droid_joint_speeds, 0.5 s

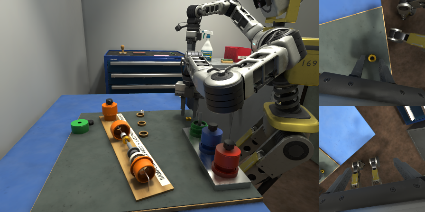R joints 137 38 -123 110 -56 79 -122, 391 -157 1045, 0 0 -100, 0 -100 0, 110. L joints 59 56 -68 130 75 -98 -20, 326 194 862, 0 0 -100, -100 0 0, 35. Torso joints 371. Base. Camera 218 941 1170, 28 -89 -35, -95 -30 3

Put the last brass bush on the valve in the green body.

[0.00, 0.00, 0.00, 0.00, 0.00, 0.00, 0.00, 0.00, -0.03, -0.01, -0.02, -0.01, -0.05, 0.03, 0.01, 0.74, 0.000, 0.000, 0.000, 0.000]
